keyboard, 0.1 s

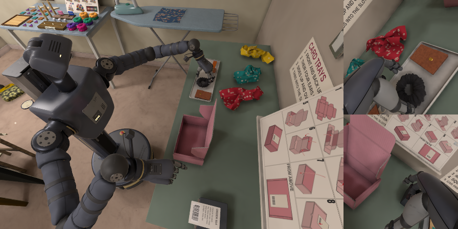R -43 600 165, 17 97 16, 98 -17 -4, 71, tips 16 -12 123, 15 106 124, 6 43 74, -10 40 66, -21 39 60. L 170 752 786, 0 100 0, -77 0 63, 84, tips 15 3 125, 24 -96 126, 7 -96 125, -10 -40 66, -22 -39 59. Base. Camera 1605, -5 83 56, 100 6 0

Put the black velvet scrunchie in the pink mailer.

L> f2 s1 z8 thumb 0 2 0
